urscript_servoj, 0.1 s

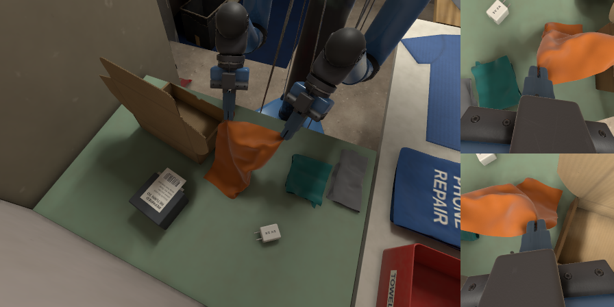R joints -10 11 124 6 -101 -8, 549 -112 198, 53 20 -82, 35 -94 0, 2. L joints -19 12 124 0 -101 -1, 541 54 201, 54 -19 -82, -34 -94 -1, 2. Torso joints 665. Base. Camera 891 76 702, -41 -23 -88, -45 89 -2
servoj([-0.1660, 0.1963, 2.1721, 0.1131, -1.7714, -0.1379]) # right
rq_move(249) # right
servoj([-0.3379, 0.2124, 2.1578, -0.0016, -1.7604, -0.0112]) # left
rq_move(249) # left
set_torso([0.665])
set_base([0.000, 0.000, 0.0000])

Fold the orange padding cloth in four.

servoj([-0.1650, 0.1950, 2.1713, 0.1139, -1.7708, -0.1389]) # right
rq_move(244) # right
servoj([-0.3374, 0.2126, 2.1544, -0.0018, -1.7577, -0.0108]) # left
rq_move(255) # left
set_torso([0.690])
